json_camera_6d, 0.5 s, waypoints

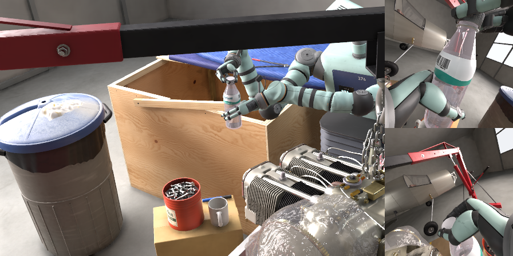R 139 -169 1734, 31 69 -65, -95 24 -19, 8, tips 13 22 103, 14 46 103, 5 39 51. L 141 -61 1826, -68 21 71, 57 -46 68, 54, tips 13 -5 106, 17 -74 107, 3 -69 105. Camera 1873, -13 -87 -48
{"right": {"position": [0.139, -0.169, 1.734], "rotation": [-0.027, -0.681, -0.731, -0.952, 0.241, -0.189], "gripper": 0.008, "thumb": [0.013, 0.022, 0.103], "index": [0.014, 0.046, 0.103], "middle": [0.005, 0.039, 0.051]}, "left": {"position": [0.141, -0.061, 1.826], "rotation": [-0.469, -0.862, -0.192, 0.569, -0.461, 0.681], "gripper": 0.054, "thumb": [0.013, -0.005, 0.106], "index": [0.017, -0.074, 0.107], "middle": [0.003, -0.069, 0.105]}}

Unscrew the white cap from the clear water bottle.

{"right": {"position": [0.139, -0.169, 1.733], "rotation": [-0.025, -0.684, -0.729, -0.948, 0.248, -0.200], "gripper": 0.000, "thumb": [0.018, 0.069, 0.071], "index": [0.022, 0.010, 0.074], "middle": [0.005, 0.038, 0.053]}, "left": {"position": [0.141, -0.061, 1.826], "rotation": [-0.467, -0.864, -0.188, 0.575, -0.459, 0.677], "gripper": 0.037, "thumb": [0.013, -0.028, 0.105], "index": [0.017, -0.064, 0.108], "middle": [0.003, -0.056, 0.102]}}
